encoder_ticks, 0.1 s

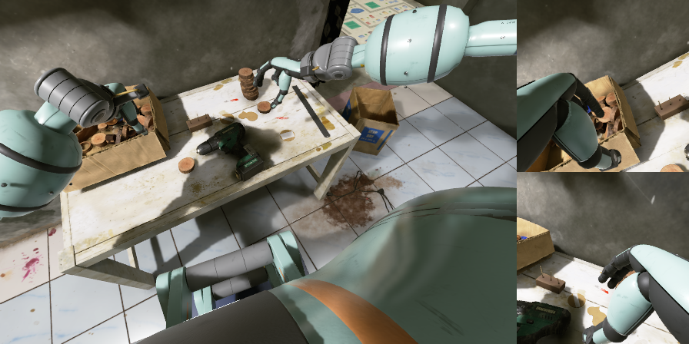R joints 93 60 -116 103 -125 14 -116, 593 -214 173, 10 44 -89, 96 20 21, 67, tips 15 6 124, 24 88 126, 6 88 125, -10 40 66. L joints 47 32 -51 116 21 -91 67, 570 117 201, 15 -12 -98, -98 -17 -12, 33, tips 15 -13 124, 15 -79 125, 6 -43 74, -10 -40 66. Torso joints 186. Camera 111 -23 597, 49 -17 -85, -33 -95 0
3105,2728,726,3224,627,2210,726,67,15,6,124,24,88,126,6,88,125,-10,40,66,2584,2412,1472,3367,2284,1009,2810,33,15,-13,124,15,-79,125,6,-43,74,-10,-40,66,186

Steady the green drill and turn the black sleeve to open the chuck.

3000,2684,742,3123,624,2034,699,67,15,5,124,24,88,126,6,88,125,-10,40,67,2541,2363,1426,3342,2180,1041,2882,30,15,-14,124,15,-78,125,6,-43,74,-10,-40,66,188
